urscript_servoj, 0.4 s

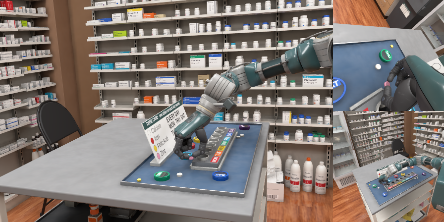R joints 66 38 -77 109 40 -75 60, 557 -39 36, 0 -2 -100, 98 19 -1, 2, tips 18 34 106, 19 58 108, 7 44 67, -10 41 60, -21 40 54. Torso joints 704. Base. Camera 701 883 379, -9 -97 -21, -99 10 -5
servoj([1.1589, 0.6604, -1.3418, 1.9008, 0.6976, -1.3153, 1.0463])
rq_move(250)
set_thumb([0.018, 0.034, 0.106])
set_index([0.019, 0.058, 0.108])
set_middle([0.007, 0.044, 0.067])
set_ring([-0.010, 0.041, 0.060])
set_little([-0.021, 0.040, 0.054])
set_torso([0.704])
set_base([0.000, 0.000, 0.0000])

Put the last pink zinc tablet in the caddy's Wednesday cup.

servoj([1.1167, 0.9489, -1.2789, 2.1066, 0.7672, -1.2652, 0.9918])
rq_move(255)
set_thumb([0.018, 0.036, 0.105])
set_index([0.019, 0.056, 0.107])
